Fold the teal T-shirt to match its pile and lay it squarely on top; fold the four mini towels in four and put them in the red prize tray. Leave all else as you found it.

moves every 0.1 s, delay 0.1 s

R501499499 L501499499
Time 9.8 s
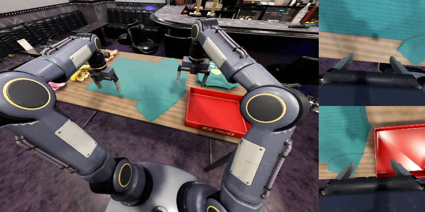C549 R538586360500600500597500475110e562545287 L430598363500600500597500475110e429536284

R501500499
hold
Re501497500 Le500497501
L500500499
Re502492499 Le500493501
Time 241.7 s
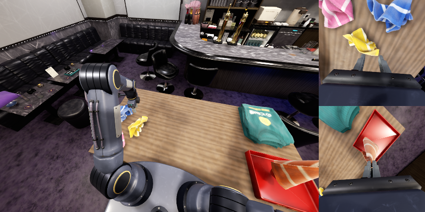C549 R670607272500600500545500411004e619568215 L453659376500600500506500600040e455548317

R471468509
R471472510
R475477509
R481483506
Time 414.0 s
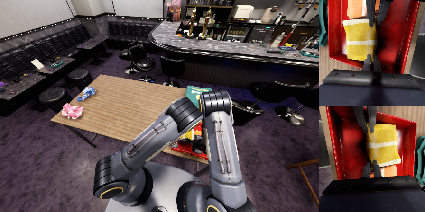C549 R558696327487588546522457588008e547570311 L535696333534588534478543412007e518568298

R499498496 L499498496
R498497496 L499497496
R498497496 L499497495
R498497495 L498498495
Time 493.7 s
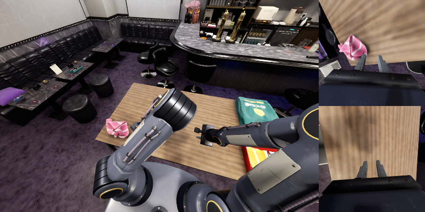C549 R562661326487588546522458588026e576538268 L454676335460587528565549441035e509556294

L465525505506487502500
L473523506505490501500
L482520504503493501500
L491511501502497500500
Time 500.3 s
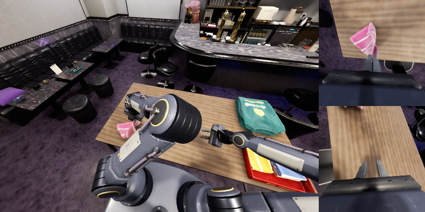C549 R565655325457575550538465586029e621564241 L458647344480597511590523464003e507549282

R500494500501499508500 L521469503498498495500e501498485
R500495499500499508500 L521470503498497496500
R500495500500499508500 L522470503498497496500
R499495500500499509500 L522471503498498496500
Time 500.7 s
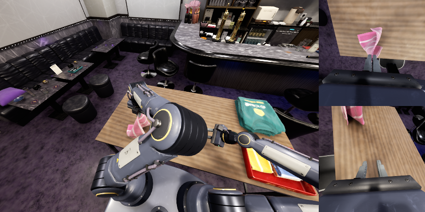C549 R566653325448570549541469586029e628575235 L468634345485599508593517466003e507548275

R499494500500499509500 L523471504498498496500
R500494500500499508500 L523472503498498496500
R500494500500499508500e508527492 L524473503499497496500e500500496
R499494500500499508500e507527493 L525473504499497496500e501501497
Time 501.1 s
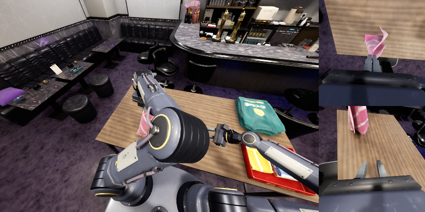C549 R566651326440563549543475587029e632586231 L478622347490599505594511469003e507547271

R499495500499499509500 L526474504498498496500e501501499
R499494501499499509500 L526475503498498496500e499500501
R499494500500499509500 L528475503498498495500e499499501
R499494499500499509500 L528477502499498496500
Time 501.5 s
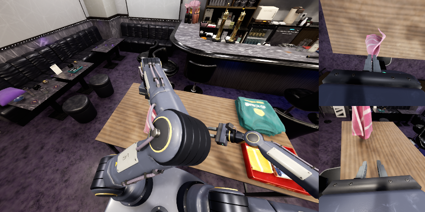C549 R566649326431555547545481587029e635597228 L489612349495600503596506472003e507547270

R499494499498499510503 L529479502499498497500
R499494500497498511500 L531480502499498498500
R499494500498498511500 L531481503
R499494499498498511500 L532483502499499498500e506506505
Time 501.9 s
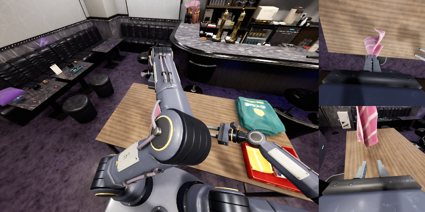C549 R566647326423546544545490589032e636606227 L501603350498600501597502474003e507548271

R498494499498498511500 L532484501499498498500
R499495499498498509500 L527487501
R498496499499499507500 L520490501
L510495500
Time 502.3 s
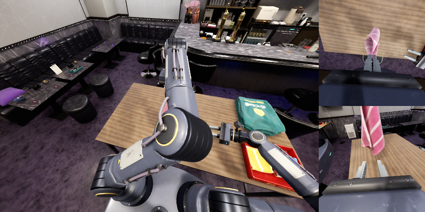C549 R566645326416536541544498590032e636614227 L514597351499600500597501476003e509550273

hold
R499499499 L499499499500500499500
hold
hold
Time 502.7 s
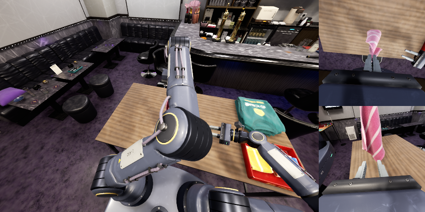C549 R566644326416534541544499590032e636615227 L516597351500600500597500476003e510550274

hold
L498500499
L497500499
hold
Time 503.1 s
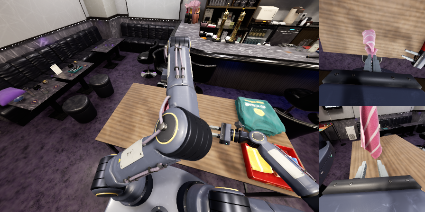C549 R566644326416534541544499590032e636615227 L516597351500600500597500476003e510550274

hold
hold
hold
hold
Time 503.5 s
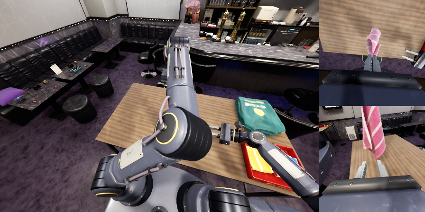C549 R566644326416534541544499590032e636615227 L515597351500600500597500476003e510550274

hold
hold
hold
hold
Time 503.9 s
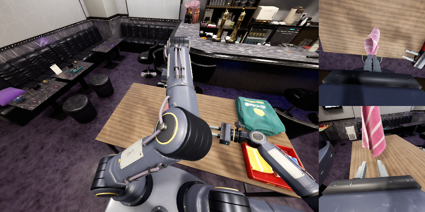C549 R566644326416534541544499590032e636615227 L515597351500600500597500476003e510550273

hold
hold
hold
hold
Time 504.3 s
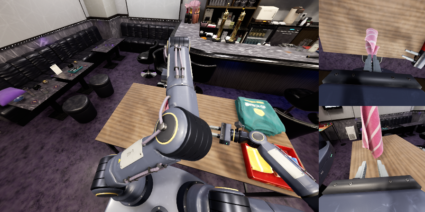C549 R566644326416534541544499590032e636615227 L515597351500600500597500476003e510550273

hold
hold
hold
hold
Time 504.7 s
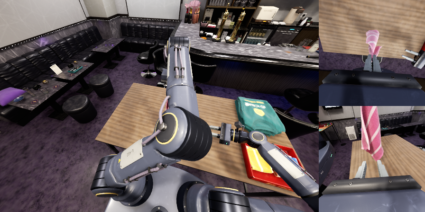C549 R566644326416534541544499590032e636615227 L515597351500600500597500476003e510550274

hold
hold
hold
hold
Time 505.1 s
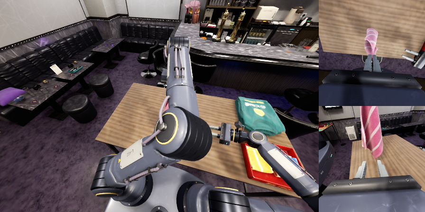C549 R566644326416534541544499590032e636615227 L515597351500600500597500476003e510550273

hold
hold
hold
hold
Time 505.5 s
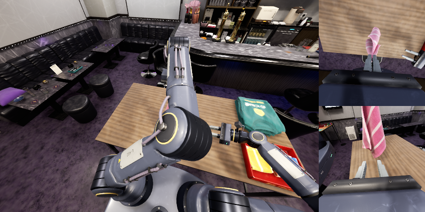C549 R566644326416534541544499590032e636615227 L515597351500600500597500476003e510550273

hold
hold
hold
hold
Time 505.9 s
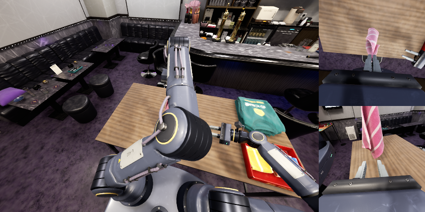C549 R566644326416534541544499590032e636615227 L515597351500600500597500476003e510550273

hold
hold
hold
hold
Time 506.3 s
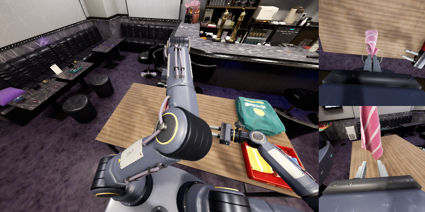C549 R566644326416534541544499590032e636615227 L515597351500600500597500476003e510550273

hold
hold
hold
hold
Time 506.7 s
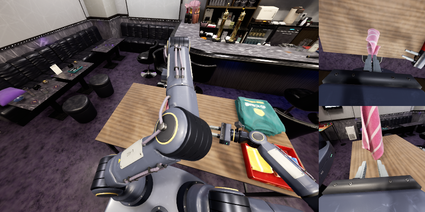C549 R566644326416534541544499590032e636615227 L515597351500600500597500476003e510550273

hold
hold
hold
hold
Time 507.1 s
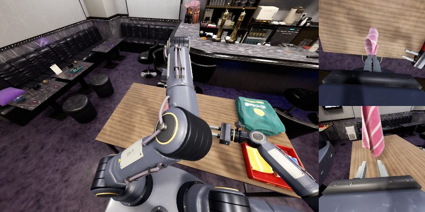C549 R566644326416534541544499590032e636615227 L515597351500600500597500476003e510550273

hold
hold
hold
hold
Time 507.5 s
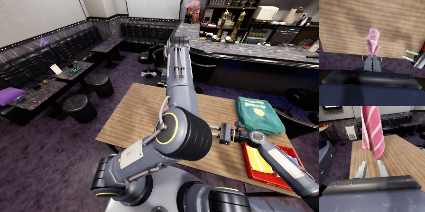C549 R566644326416534541544499590032e636615227 L515597351500600500597500476003e510550273

hold
hold
hold
hold
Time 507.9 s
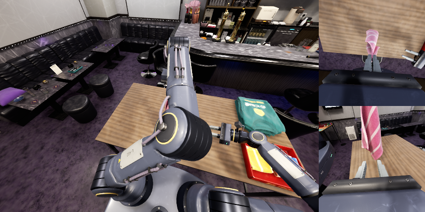C549 R566644326416534541544499590032e636615227 L515597351500600500597500476003e510550273

hold
hold
hold
hold
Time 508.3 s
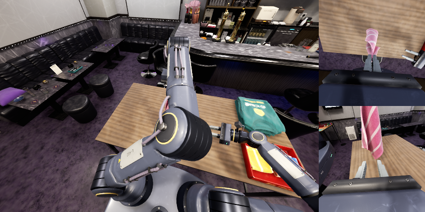C549 R566644326416534541544499590032e636615227 L515597351500600500597500476003e510550273

hold
hold
hold
hold
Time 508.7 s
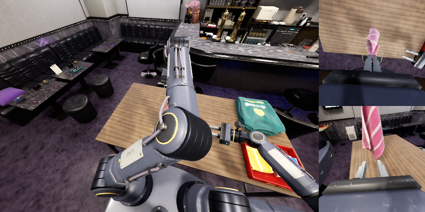C549 R566644326416534541544499590032e636615227 L515597351500600500597500476003e510550274

hold
hold
hold
hold
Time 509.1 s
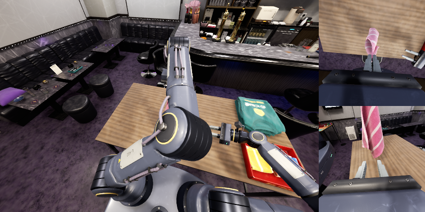C549 R566644326416534541544499590032e636615227 L515597351500600500597500476003e510550273

hold
hold
hold
hold
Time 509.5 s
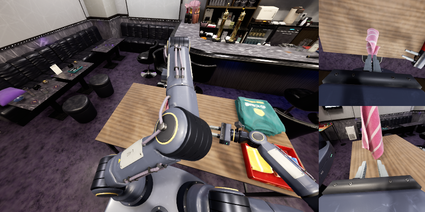C549 R566644326416534541544499590032e636615227 L515597351500600500597500476003e510550273

hold
hold
hold
hold
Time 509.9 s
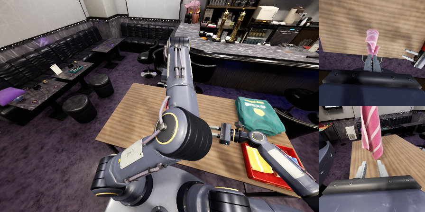C549 R566644326416534541544499590032e636615227 L515597351500600500597500476003e510550273

hold
hold
hold
hold
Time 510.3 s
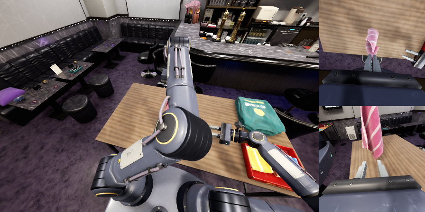C549 R566644326416534541544499590032e636615227 L515597351500600500597500476003e510550273

hold
hold
hold
hold
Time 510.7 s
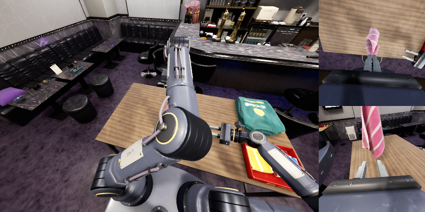C549 R566644326416534541544499590032e636615227 L515597351500600500597500476003e510550273

hold
hold
hold
hold
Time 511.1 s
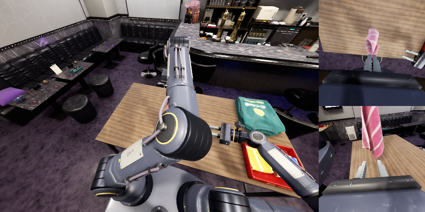C549 R566644326416534541544499590032e636615227 L515597351500600500597500476003e510550274

hold
hold
hold
hold
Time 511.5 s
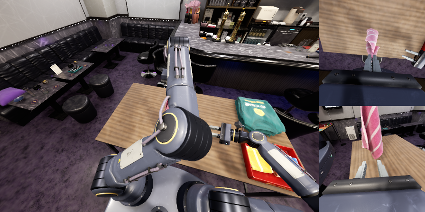C549 R566644326416534541544499590032e636615227 L515597351500600500597500476003e510550273

hold
hold
hold
hold
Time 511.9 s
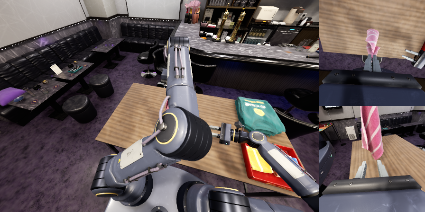C549 R566644326416534541544499590032e636615227 L515597351500600500597500476003e510550273

hold
hold
hold
hold
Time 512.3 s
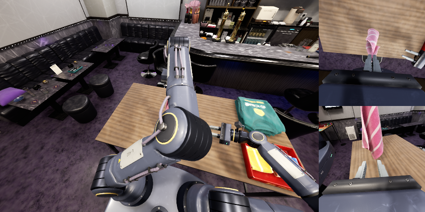C549 R566644326416534541544499590032e636615227 L515597351500600500597500476003e510550273

hold
hold
hold
hold
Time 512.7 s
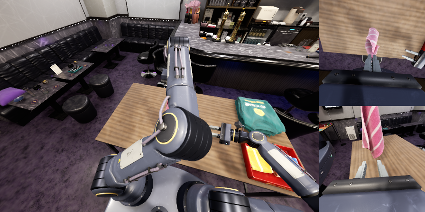C549 R566644326416534541544499590032e636615227 L515597351500600500597500476003e510550273

hold
hold
hold
hold
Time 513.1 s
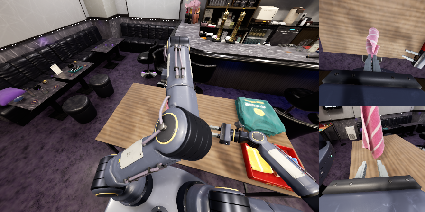C549 R566644326416534541544499590032e636615227 L515597351500600500597500476003e510550273

hold
hold
hold
hold
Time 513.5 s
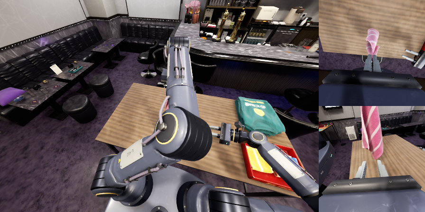C549 R566644326416534541544499590032e636615227 L515597351500600500597500476003e510550273

hold
hold
hold
hold
R493501502500498502500
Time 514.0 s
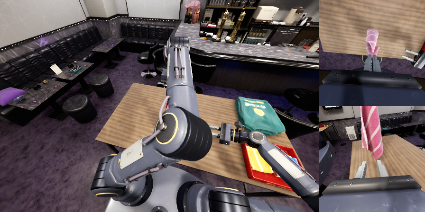C549 R566644326416534541544499590032e636615227 L515597351500600500597500476003e510550273

R486504504501497503500
R479507508501496505500 L499499499
R474508510502496506500
R471509510503496506500
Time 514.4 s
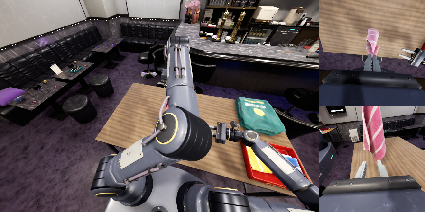C549 R561647329412529538540501592032e636620231 L515597351500600500597500476003e510550274

R470509510503495507500
R471509510502495507500
R471510510502495507500
R471510510503495506500 L498499499500499499500
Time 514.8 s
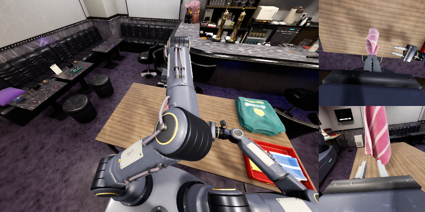C549 R549651333407519533533501594032e635631241 L515597351500600500597500476003e510550273

R472510510503495506500
R476507508502496505500
R483505506501498504500 L499500499
R490502503501499502500
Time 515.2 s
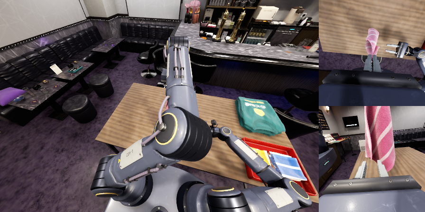C549 R539654337404510527527501596032e631642251 L515596351500600500597500476003e509550273

hold
hold
hold
R499500499
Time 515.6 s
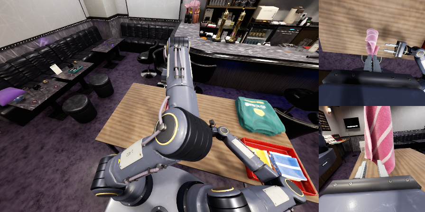C549 R538655338404509527527500596032e630644253 L516597351500600500597500476003e510550273

hold
hold
R496499500
R492499501
R487500502
